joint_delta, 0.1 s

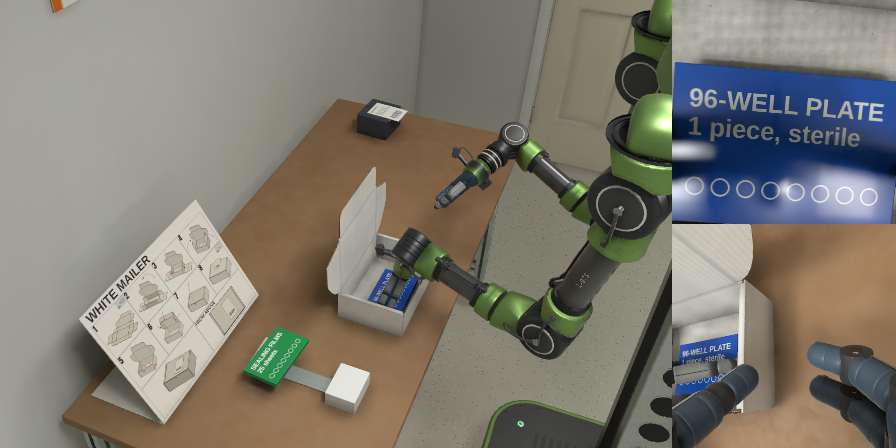R joints 24 -12 120 71 -92 73, 484 -208 945, 59 31 -74, 1 -93 -38, 30, tips 0 -25 145, 12 23 146, -12 23 146. L joints -20 6 90 35 -72 99, 533 6 801, 26 0 -97, -2 -100 -1, 126, tips 0 76 144, 12 -71 147, -12 -71 147. Torso joints 646. Base. Camera 175 1236 2063, 30 -71 -63, -92 -39 0

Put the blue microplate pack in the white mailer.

R500500501500500500499t500500500i500500500m500500500 L502500547497463524500t500502500i500498500m500498500 B500500500
